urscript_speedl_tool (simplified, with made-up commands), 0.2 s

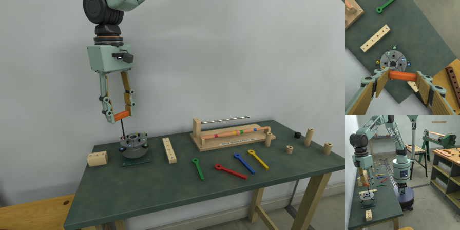R -210 239 584, -3 100 0, -59 -2 -81, 73. Base. Camera 1325, -2 40 92, 100 4 0

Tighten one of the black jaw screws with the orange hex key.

speedl(in_tool([0.033, -0.019, 0.017, -0.01, 0.02, -0.19]), a=5)
rq_move(163)
set_base([0.000, 0.000, 0.00])
